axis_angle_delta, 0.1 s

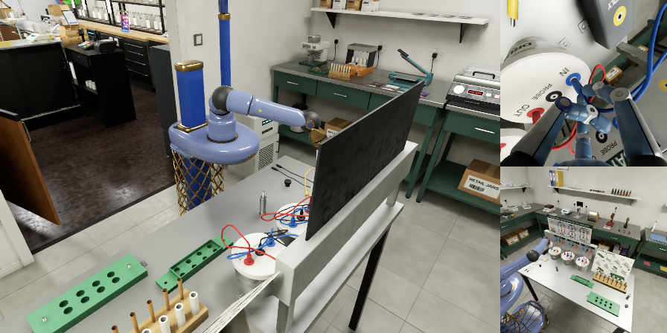R 710 -5 153, 50 24 -83, 76 34 55, 13, tips 0 27 99, 9 1 142, -8 2 142. Base. Camera 1104 -984 794, -56 65 -51, 75 66 2

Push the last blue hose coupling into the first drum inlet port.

position: -0.1 -0.2 -1.2; rotation: -0.32 0.94 -0.13 0.3; gripper: 1.0; thumb: 0.0 0.0 0.0; index: -1.4 -0.4 -0.7; middle: 1.3 -0.4 -0.7
base: 0.0 0.0 0.0
